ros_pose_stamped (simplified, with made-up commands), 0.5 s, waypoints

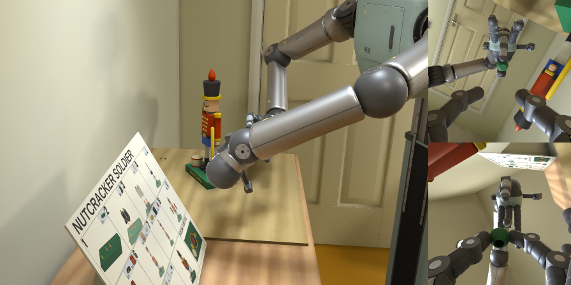R 477 -40 164, 50 85 19, -22 34 -92, 18, tips 0 -19 145, 23 78 145, 0 17 146, -23 81 144. L 530 66 176, -48 -88 -5, 83 -43 -34, 36, tips 0 27 145, 23 -100 131, 0 -26 147, -23 -102 129. Base. Camera 907 1228 590, -23 -92 -32, -97 24 2
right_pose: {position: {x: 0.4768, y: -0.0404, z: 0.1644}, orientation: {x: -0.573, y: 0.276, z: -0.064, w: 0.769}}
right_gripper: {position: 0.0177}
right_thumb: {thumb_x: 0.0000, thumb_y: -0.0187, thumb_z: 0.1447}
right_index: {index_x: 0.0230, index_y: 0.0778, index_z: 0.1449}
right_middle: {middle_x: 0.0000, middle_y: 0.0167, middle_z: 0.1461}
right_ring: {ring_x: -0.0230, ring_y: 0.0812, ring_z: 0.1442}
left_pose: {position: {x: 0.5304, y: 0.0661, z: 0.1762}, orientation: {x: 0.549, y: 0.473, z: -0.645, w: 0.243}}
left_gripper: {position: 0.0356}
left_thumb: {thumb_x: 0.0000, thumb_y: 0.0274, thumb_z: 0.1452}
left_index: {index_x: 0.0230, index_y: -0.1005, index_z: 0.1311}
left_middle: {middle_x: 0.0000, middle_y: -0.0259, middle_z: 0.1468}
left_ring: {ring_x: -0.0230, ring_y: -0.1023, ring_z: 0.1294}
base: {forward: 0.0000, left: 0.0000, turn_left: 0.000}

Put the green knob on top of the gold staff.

right_pose: {position: {x: 0.4905, y: -0.0069, z: 0.1729}, orientation: {x: -0.529, y: 0.274, z: -0.054, w: 0.802}}
right_gripper: {position: 0.0032}
right_thumb: {thumb_x: 0.0000, thumb_y: -0.0052, thumb_z: 0.1397}
right_index: {index_x: 0.0230, index_y: 0.0778, index_z: 0.1448}
right_middle: {middle_x: 0.0000, middle_y: -0.0034, middle_z: 0.1379}
right_ring: {ring_x: -0.0230, ring_y: 0.0812, ring_z: 0.1443}
left_pose: {position: {x: 0.5230, y: 0.0456, z: 0.1748}, orientation: {x: 0.554, y: 0.472, z: -0.657, w: 0.197}}
left_gripper: {position: 0.0357}
left_thumb: {thumb_x: 0.0000, thumb_y: 0.0276, thumb_z: 0.1452}
left_index: {index_x: 0.0230, index_y: -0.1035, index_z: 0.1281}
left_middle: {middle_x: 0.0000, middle_y: -0.0260, middle_z: 0.1467}
left_ring: {ring_x: -0.0230, ring_y: -0.1025, ring_z: 0.1292}
